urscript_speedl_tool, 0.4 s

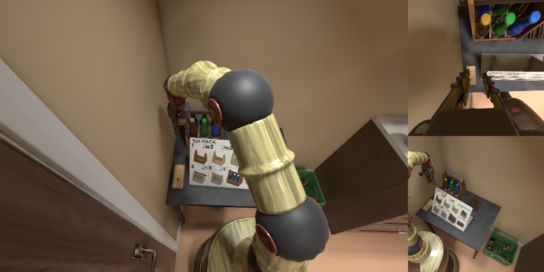R -107 688 551, 0 100 0, 100 0 -3, 32. Base. Camera 1763, 0 80 61, 100 0 0

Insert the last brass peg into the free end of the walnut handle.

speedl(in_tool([-0.163, -0.024, 0.170, 0.00, 0.00, 0.00]), a=5)
rq_move(193)
set_base([0.000, 0.000, 0.000])
